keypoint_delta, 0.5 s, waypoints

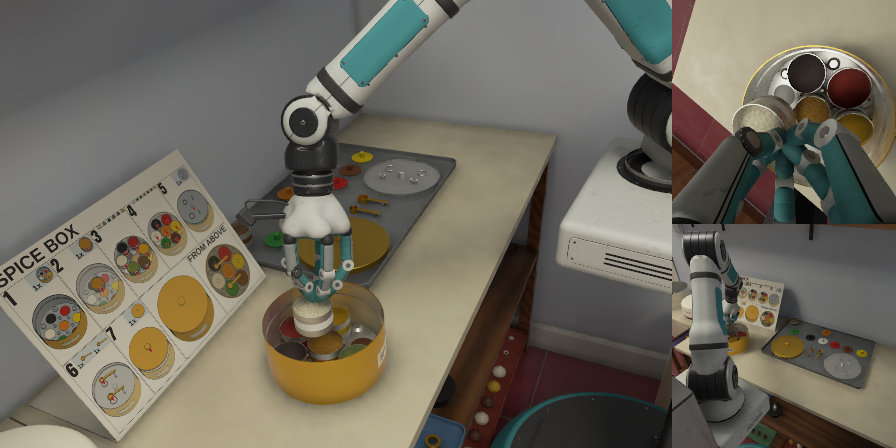R -77 552 697, -6 95 -32, 72 26 65, 3, tips 0 -9 147, 14 -3 146, 4 5 146, -8 11 145, -10 -3 147. Base. Camera 708, -5 53 85, 100 9 0

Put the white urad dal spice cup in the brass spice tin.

R498500493506500500499498495t500510494i490501495m493491493r504494496l513504492 B500500500
